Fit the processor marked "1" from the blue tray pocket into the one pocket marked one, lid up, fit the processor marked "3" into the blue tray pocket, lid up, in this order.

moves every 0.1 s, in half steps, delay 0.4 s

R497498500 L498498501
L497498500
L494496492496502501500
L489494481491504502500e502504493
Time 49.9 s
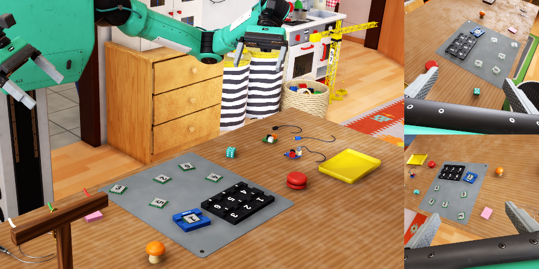C524 R419612543575565489473515405110e304625522 L539621631474560424406505535110e508637737

L486490468485504504500e504504489
L481486453478506505500e504508483
L477482441472506508500e505514478
L473478431468506509500e505518472
L468470422463506512500e507518465
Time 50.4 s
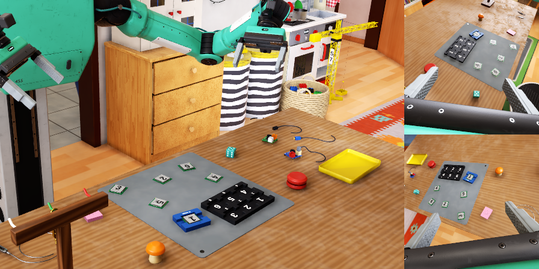C524 R419612543575565489473515405110e304625522 L539620629473557423407505536110e509638736

L468464415459506516500e506520461
L468460409456502519500e508520457
L470458405456498522500e507522452
L473456403457494523500e509520445
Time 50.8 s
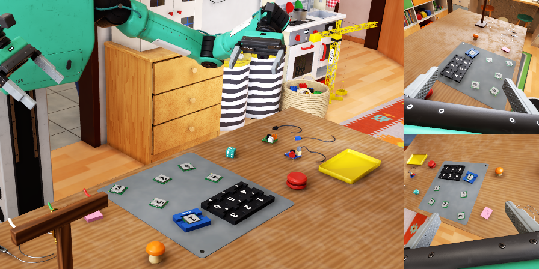C524 R419612543575565489473515405110e304625522 L534617617467541415408507539110e510640732

L477458402458490528500e509518443
L482464400463486531500e510516437
L487474398470482533500e509514433
L491486396477478535500e509510430
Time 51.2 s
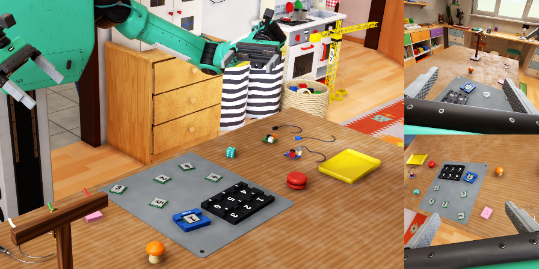C524 R419612543575565489472515405110e304625522 L528610598462509408408506539110e511644724

L491504393486474536500e509506427
L491524393497472534500e509502427
L488542395506470532500e508496425
L482562400516470528500
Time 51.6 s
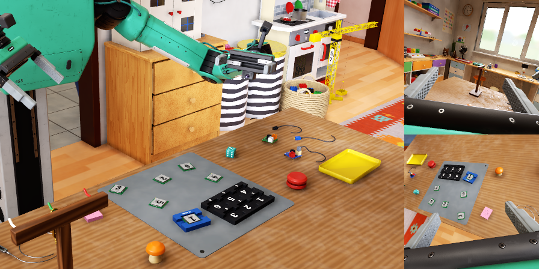C524 R419612543575565489472515405110e304625522 L524602577471478407405495530110e513647711

L473582405526470522500e508486425
L469594416534472519500e506484427
L464606429540474513500e506478430
L459612445546476508500e506472432
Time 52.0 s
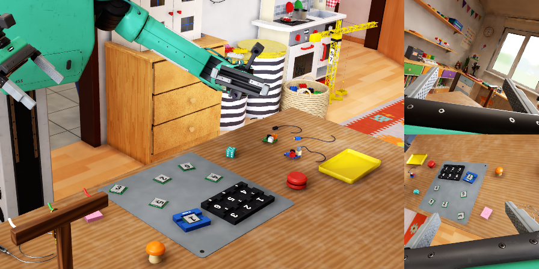C524 R419612543575565489472515405110e304625522 L523607554496470405405473512110e515647696

L455614462549478503500e504472436
L458610478550482500500e502470441
L462604492549484496500e502470446
L467594504546486493500e500470450
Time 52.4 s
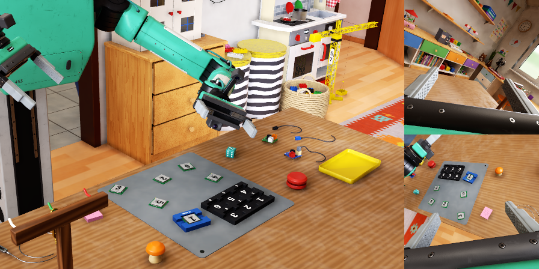C524 R418612543575565489472515405110e304625522 L516626535518493402409460486110e516644681

L470584514545488491500e500474456
L477572519542492491500e499476462
L481560521536494490500e499478467
R500498503 L487546522529494491500e498480473
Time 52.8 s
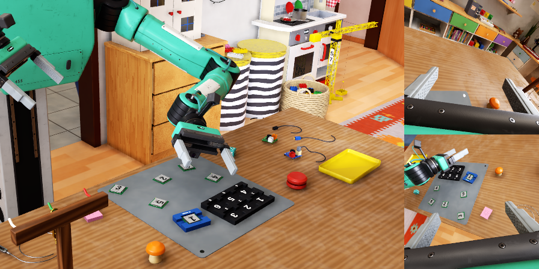C524 R418612543575565489473515405110e304625522 L508649530532526409413470461110e517639670

L490532519522494495500e498486479
L494522515516496497500
L498510510509498498500
L500502506504500499500
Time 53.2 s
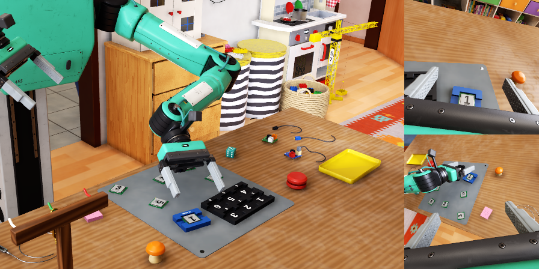C524 R418612543575565489473515405110e304625522 L502666533541549423414490449110e516634662

hold
hold
hold
hold
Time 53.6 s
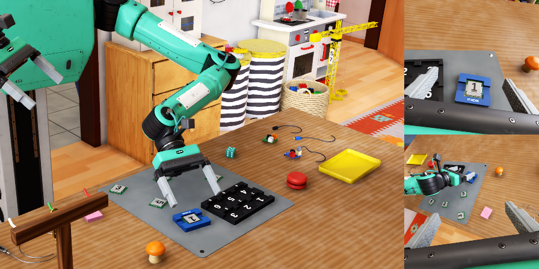C524 R418613543575565489473515405110e303625522 L501671536545556430416500446110e516632659

hold
hold
L498496504
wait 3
L499508496500500500469
L498518491500500500460
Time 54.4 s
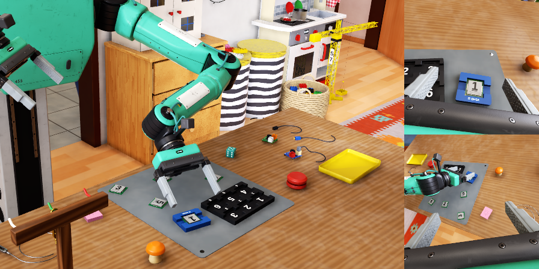C524 R418613543575565489473515405110e303625522 L501671536544556430416500446110e516632659

L494526487500500500460
L494526487498502501469
L495528488
L496528493
L496524495
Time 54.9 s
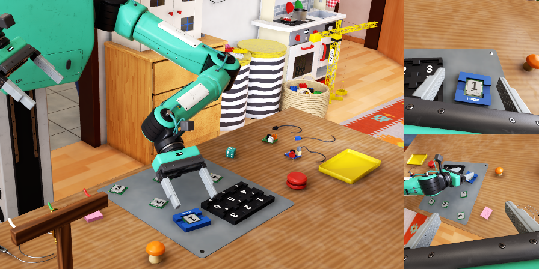C524 R418613543575565489473515405110e303625522 L501673535544557431416500446078e516633658

L499516498
L501510502
L500506503
hold
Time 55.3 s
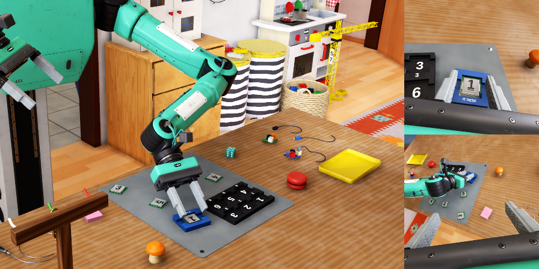C524 R418613543575565489473515405110e303625522 L500679532544557430415499447047e513636656

L500500503
L500500503500500500484
hold
hold
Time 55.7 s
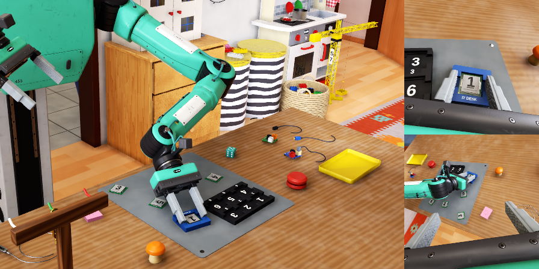C524 R418613543575565489473515405110e303625522 L500682532543556430415499447047e512637656

hold
hold
L501500502500500500493
hold
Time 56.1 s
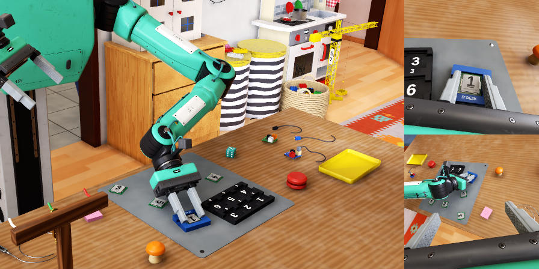C524 R418613543575565489473515405110e303625522 L500682532544556430415499447037e512637656

L501500502500500500504
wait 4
L501492502
L501482502
L503468503
L508460509500498500500
L526460522500496500500
L548466538500492500500
L568478553500486500500
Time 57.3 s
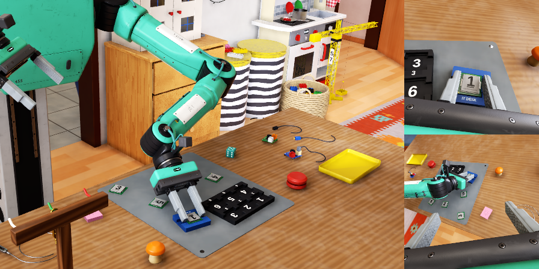C524 R418613543575565489473515405110e303625522 L500680532544556430415500447037e513637656

L577486561500484500500
L582492564500482500500
L582496564500480500500
L582500564500480500500
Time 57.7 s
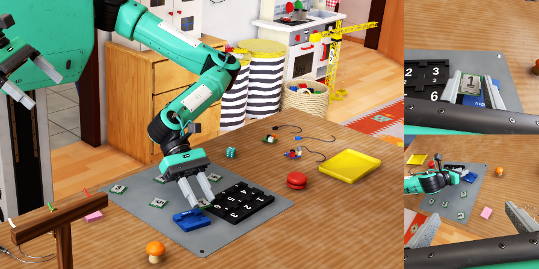C524 R418613543575565489473515405110e303625522 L507673537547557432418500443037e516633660

L580502561499482498500
L570506556499486498500
L557512546500490500500
L539518530
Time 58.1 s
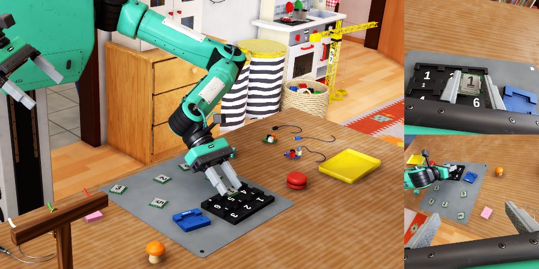C524 R418613543575565489473515405110e303625522 L524672550555557439426500433037e521630672

L519522516
L505514506
L500504503
hold
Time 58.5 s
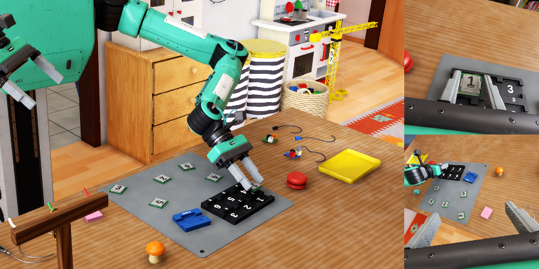C524 R418613543575565489473515405110e303625522 L539674561561557444433500426037e523629682

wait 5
L503504495504500505500
L508510491509500511500
L511514488512500514500
L511514491510500512500
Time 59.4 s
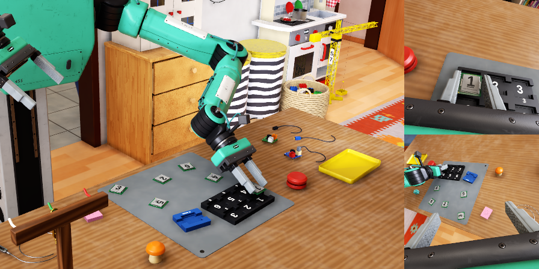C524 R419613543575565489473515405110e303625522 L540677562561557444433500426037e523630684

L508510494
L503508497503502503500
L500508500
L501510502499500498500
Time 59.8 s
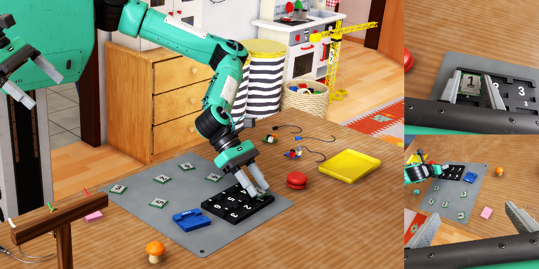C524 R418613543575565489473515405110e303625522 L542679560557563447433499426037e523629681

L500508500494500492500
L498510501490500488500e497512503
L500510503490500488500
L500510503492500491500
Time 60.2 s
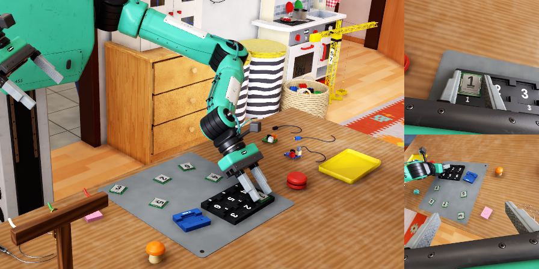C524 R418612543575565489473515405110e303625522 L543681559554566449432499427037e522629679

hold
L498506501
hold
hold
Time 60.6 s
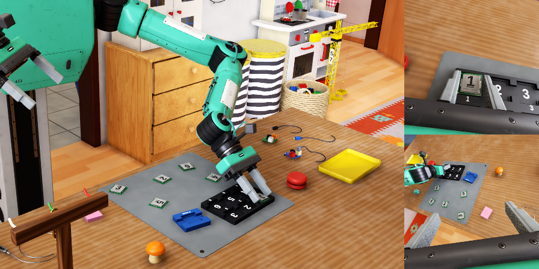C524 R418613543575565489473515405110e303625522 L543682559559559444432499427037e522631680

L498496501
L497488503500502500500
L494484508499510498500
L490486513499520498500
L492492512499526498500
L494496505497526497500
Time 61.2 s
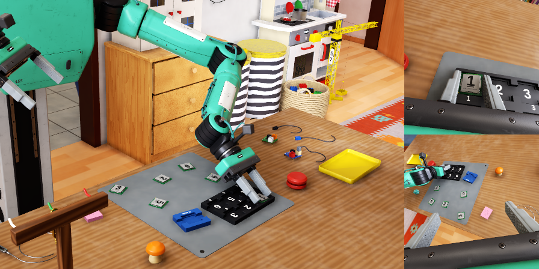C524 R418613543575565489473515405110e304625522 L543682559560557444432499427036e522631681

L498498501497516500500
hold
L499496498500502500500
hold
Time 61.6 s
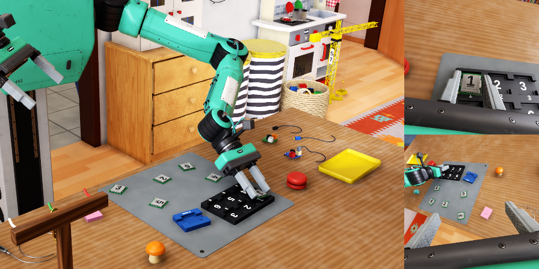C524 R418612543575565489473515405110e304625522 L541680560554556437424500435036e523629686

L498498501
hold
hold
L500498500507492499500
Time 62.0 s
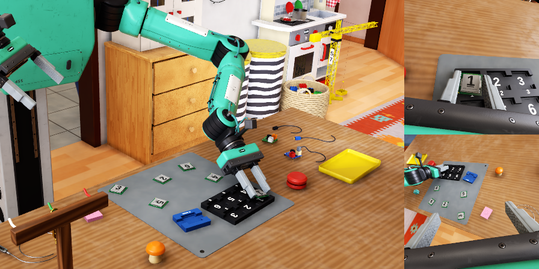C524 R418613543575565489473515405110e304625522 L541680560549555432419499441036e524628689

L502498499516486497500
L502498496519482497500
L503500497519482497500
L503500500520482496500
L503498500519482497500
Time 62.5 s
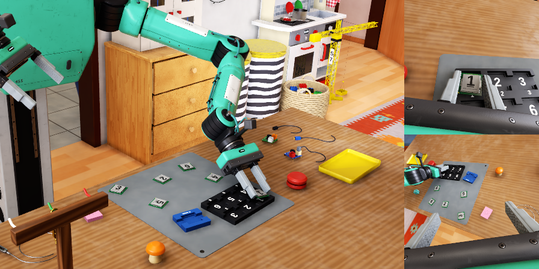C524 R419612543575565489473515405110e304625522 L541680560551557436421502439036e524628688

L502502499512488498500
L502506499
L502508499
L502506499
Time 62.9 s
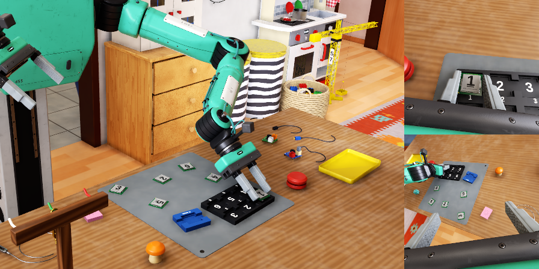C524 R419613543575565489473515405110e304625522 L543681560560564451430513430036e523626679

L500508500493500495500
L500508500487500490500
L500510500487500490500
L498512501492500494500
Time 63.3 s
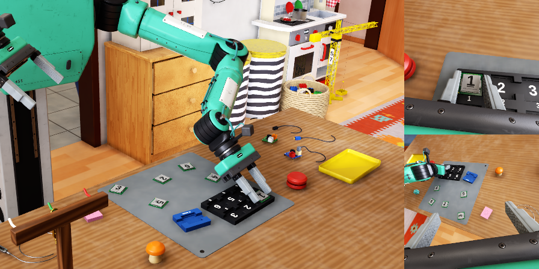C524 R418612543575565489473515405110e304625522 L543682559562565456432516428036e522627675

L500512500497500497500
hold
hold
L500504500
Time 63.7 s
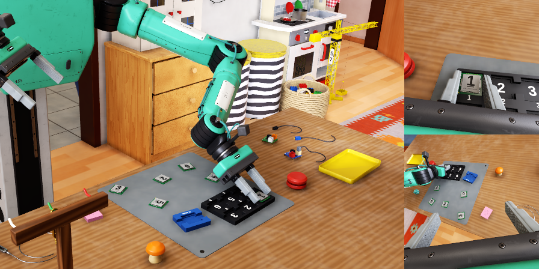C524 R418612543575565489473515405110e303625522 L543682559566557450433513427036e522629676

L498494501500502500500
L494488505495512504500
L491484511489522509500
L492488512488526513500
L495494507488526513500
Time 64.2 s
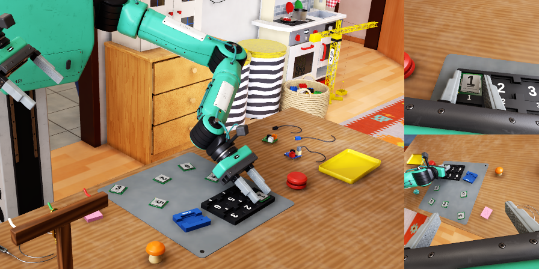C524 R418613543575565489473515405110e304625522 L543682559566556450433513427036e522630677

L498498501491516508500
L500498500495506504500
hold
hold
